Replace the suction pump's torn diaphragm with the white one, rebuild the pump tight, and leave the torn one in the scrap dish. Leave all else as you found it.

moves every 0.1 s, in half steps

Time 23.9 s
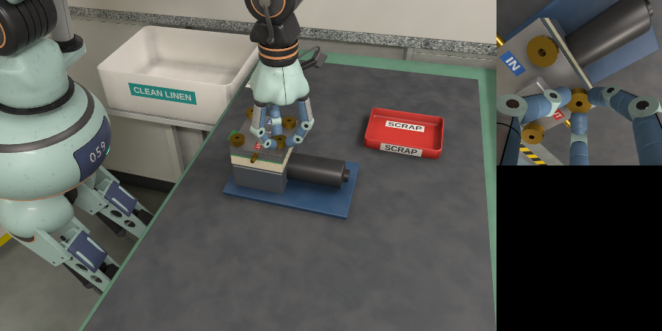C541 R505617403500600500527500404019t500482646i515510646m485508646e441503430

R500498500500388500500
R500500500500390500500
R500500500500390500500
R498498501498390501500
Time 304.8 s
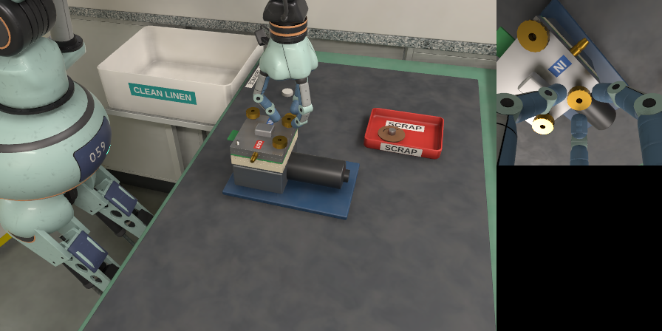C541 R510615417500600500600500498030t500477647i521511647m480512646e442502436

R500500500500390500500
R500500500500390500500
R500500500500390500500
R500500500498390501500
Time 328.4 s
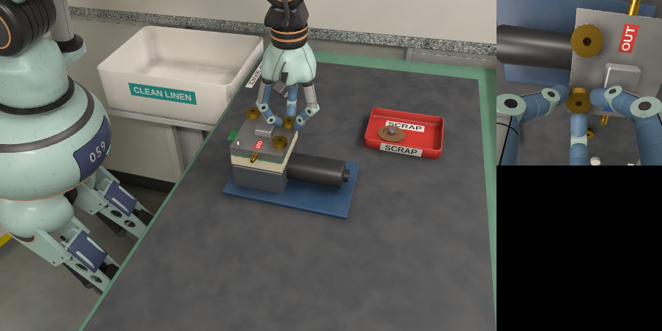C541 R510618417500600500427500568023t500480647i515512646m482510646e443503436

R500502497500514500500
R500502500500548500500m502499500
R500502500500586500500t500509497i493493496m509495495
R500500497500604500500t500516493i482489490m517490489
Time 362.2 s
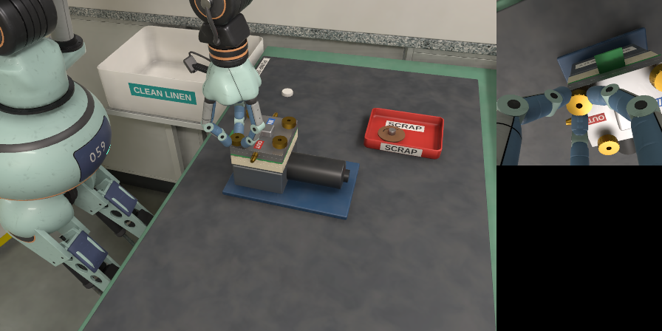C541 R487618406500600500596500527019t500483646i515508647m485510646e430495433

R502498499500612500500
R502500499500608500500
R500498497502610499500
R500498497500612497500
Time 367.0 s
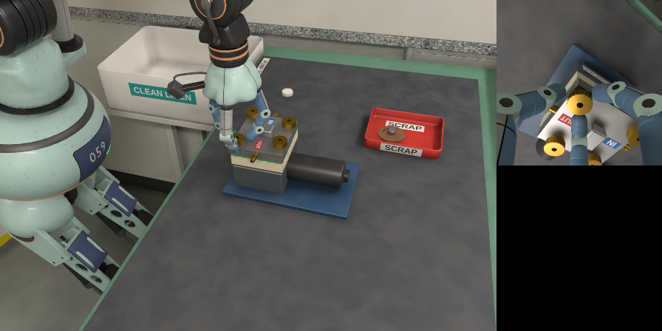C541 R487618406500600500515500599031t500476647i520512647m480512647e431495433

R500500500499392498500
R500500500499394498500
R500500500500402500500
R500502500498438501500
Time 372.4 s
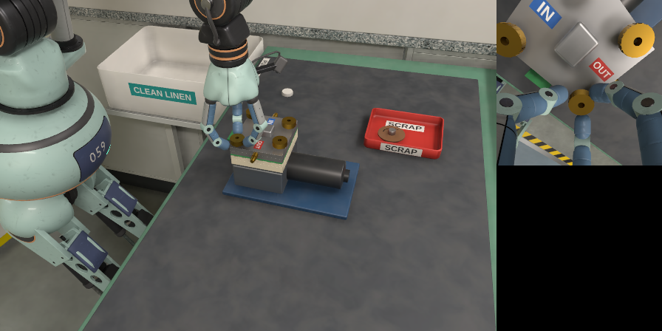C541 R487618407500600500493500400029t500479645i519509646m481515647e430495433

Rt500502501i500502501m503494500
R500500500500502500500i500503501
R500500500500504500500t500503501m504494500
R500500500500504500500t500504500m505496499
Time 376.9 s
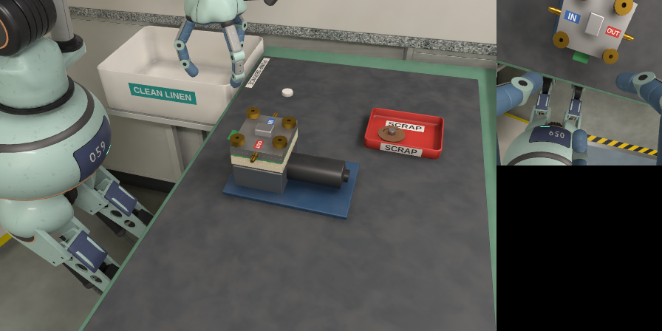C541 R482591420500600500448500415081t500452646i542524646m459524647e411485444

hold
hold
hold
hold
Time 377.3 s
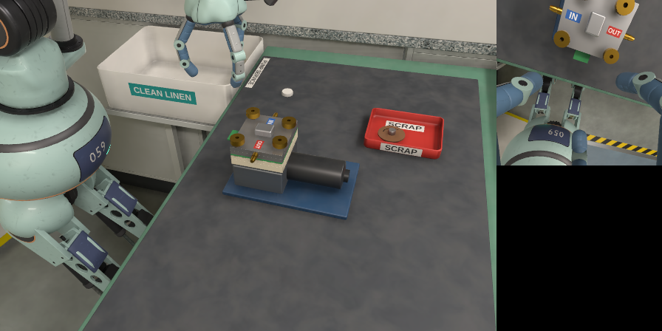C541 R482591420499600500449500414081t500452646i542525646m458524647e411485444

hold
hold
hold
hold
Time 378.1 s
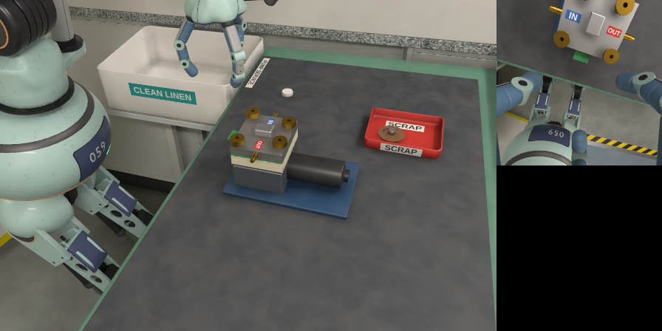C541 R482591420499600500449500414081t500452646i542525646m458524647e411485444

done
